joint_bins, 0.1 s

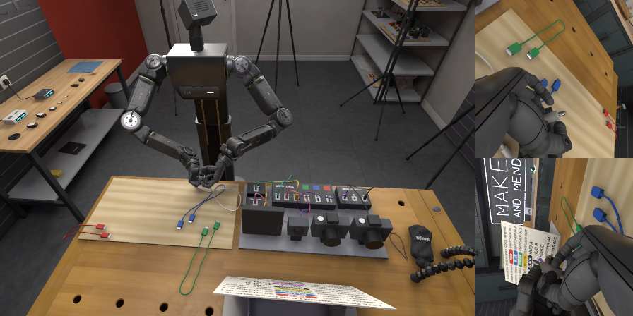R joints 60 19 -108 89 -50 -58 -109, 553 77 140, 47 79 40, 83 -23 -51, 0, tips 15 31 91, 15 49 92, 5 38 53, -8 36 47, -18 35 43. L joints 32 41 -47 105 47 -35 119, 561 63 146, 23 -96 -15, -76 -28 59, 15, tips 14 -20 91, 14 -58 92, 6 -37 62, -9 -34 53, -18 -33 49. Torso joints 846. Base. Camera 1269 307 925, -73 -9 -68, -9 100 -4

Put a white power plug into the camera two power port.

128 128 128 128 128 128 128 1 128 128 128 128 128 128 128 128 128 128 128 128 128 128 128 128 130 128 129 130 129 127 49 128 128 128 128 128 128 128 128 128 128 128 128 128 128 128 128 128 128 128
